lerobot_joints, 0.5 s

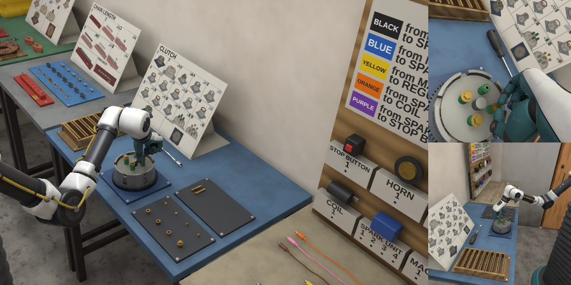R joints 26 19 89 20 -82 -2, 551 -349 950, -7 0 -100, 100 3 -7, 0, tips 17 35 106, 19 56 107, 6 43 73, -10 40 65, -21 39 59. Torso joints 432. Base. Camera -544 -845 1852, 80 20 -57, 28 -96 7
{"j1.pos": 25.7, "j2.pos": 19.1, "j3.pos": 89.0, "j4.pos": 19.8, "j5.pos": -81.6, "j6.pos": -1.8, "grip.pos": 0, "thumb_x.pos": 17.5, "thumb_y.pos": 34.8, "thumb_z.pos": 105.6, "index_x.pos": 18.7, "index_y.pos": 55.8, "index_z.pos": 107.3, "middle_x.pos": 6.5, "middle_y.pos": 43.4, "middle_z.pos": 72.9, "ring_x.pos": -9.6, "ring_y.pos": 40.4, "ring_z.pos": 64.7, "little_x.pos": -21.4, "little_y.pos": 38.9, "little_z.pos": 58.6, "t1.pos": 431.7, "forward.pos": 0.0, "left.pos": 0.0, "turn_left.pos": 0.0}

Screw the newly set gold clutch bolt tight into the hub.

{"j1.pos": 28.8, "j2.pos": 7.0, "j3.pos": 82.3, "j4.pos": -17.3, "j5.pos": -87.8, "j6.pos": 43.6, "grip.pos": 0, "thumb_x.pos": 18.2, "thumb_y.pos": 42.8, "thumb_z.pos": 102.0, "index_x.pos": 19.8, "index_y.pos": 48.5, "index_z.pos": 103.6, "middle_x.pos": 6.5, "middle_y.pos": 43.5, "middle_z.pos": 67.0, "ring_x.pos": -9.5, "ring_y.pos": 41.3, "ring_z.pos": 59.8, "little_x.pos": -20.8, "little_y.pos": 39.9, "little_z.pos": 54.7, "t1.pos": 431.7, "forward.pos": 0.0, "left.pos": 0.0, "turn_left.pos": 0.0}
